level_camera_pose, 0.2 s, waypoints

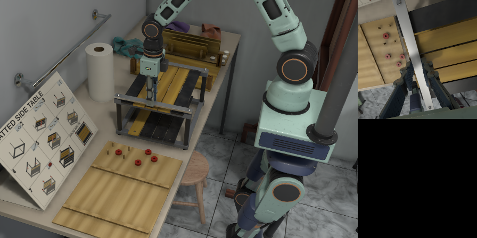R -42 844 1151, 0 100 -1, 25 1 97, 21. Camera 1049, 4 63 78, 100 -7 0
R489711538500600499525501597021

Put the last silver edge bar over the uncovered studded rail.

R489712537500600500525500597015
